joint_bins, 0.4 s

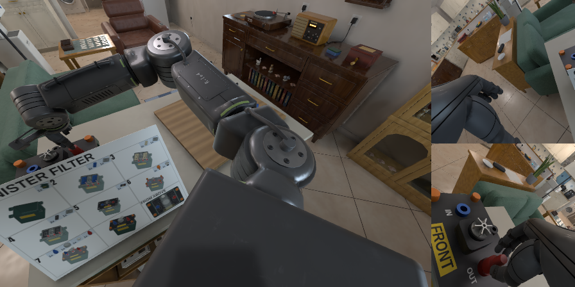R joints 100 34 -105 90 63 -62 67, 631 -128 1020, 1 -1 -100, 100 -1 1, 19, tips 12 23 104, 20 53 105, 4 56 105, -9 36 47, -18 35 43. L joints -19 135 37 105 108 -59 44, 514 243 1244, 0 0 -100, -100 0 0, 81, tips 13 10 103, 18 -89 104, 3 -90 105, -11 -90 102, -24 -88 86. Torso joints 745. Base. Head -63 52. Camera 89 -67 1409, 28 -55 -78, -89 -45 0

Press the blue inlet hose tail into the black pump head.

141 172 131 172 127 113 131 104 128 124 128 128 135 128 129 132 128 128 127 133 128 126 132 128 128 128 128 128 128 128 255 128 128 128 128 128 128 128 128 128 128 128 128 128 128 128 128 128 128 128 128 128
